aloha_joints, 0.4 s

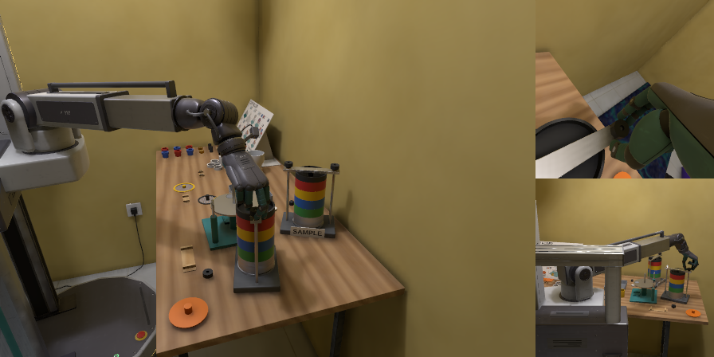R joints 54 94 207 -17 -61 31, 481 -663 1015, 1 1 -100, 15 -99 -1, 32, tips 15 25 122, 24 72 123, 6 71 122, -8 29 71, -17 30 60. Torso joints 672. Base. Camera 204 -1239 1376, 43 80 -40, 88 -47 0
[0.950, 1.636, 0.207, -0.305, -1.072, 0.539, 0.34, 0.015, 0.025, 0.122, 0.024, 0.072, 0.123, 0.006, 0.071, 0.122, -0.008, 0.029, 0.071, -0.017, 0.030, 0.060, 0.672, 0.000, 0.000, 0.000]

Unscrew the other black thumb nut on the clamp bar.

[0.855, 1.630, 0.277, -0.636, -1.545, 1.439, 0.22, 0.015, 0.029, 0.122, 0.024, 0.063, 0.123, 0.006, 0.067, 0.123, -0.009, 0.031, 0.078, -0.018, 0.033, 0.071, 0.672, 0.000, 0.000, 0.000]
